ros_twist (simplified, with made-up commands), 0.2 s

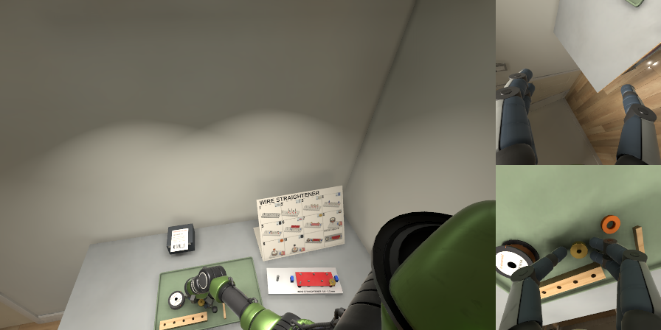R 524 -73 823, 0 0 -100, -64 -76 1, 33, tips 0 -26 145, 12 25 146, -12 25 146. L 401 278 1104, 73 12 -67, -66 -12 -74, 126, tips 0 75 145, 12 -74 147, -12 -74 147. Base. Camera 106 -43 1838, 67 -39 -63, -51 -86 0

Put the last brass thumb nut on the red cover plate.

right_twist: {linear: {x: 0.000, y: 0.000, z: 0.000}, angular: {x: 0.00, y: 0.00, z: 0.00}}
right_gripper: {position: 0.032}
right_thumb: {thumb_x: 0.000, thumb_y: 0.008, thumb_z: 0.002}
right_index: {index_x: 0.000, index_y: -0.011, index_z: 0.001}
right_middle: {middle_x: 0.000, middle_y: -0.008, middle_z: 0.000}
left_twist: {linear: {x: 0.000, y: 0.000, z: 0.000}, angular: {x: 0.00, y: 0.00, z: 0.00}}
left_gripper: {position: 0.126}
left_thumb: {thumb_x: 0.000, thumb_y: 0.000, thumb_z: 0.000}
left_index: {index_x: 0.000, index_y: 0.000, index_z: 0.000}
left_middle: {middle_x: 0.000, middle_y: 0.000, middle_z: 0.000}
cmd_vel: {linear: {x: 0.000, y: 0.000}, angular: {z: 0.00}}
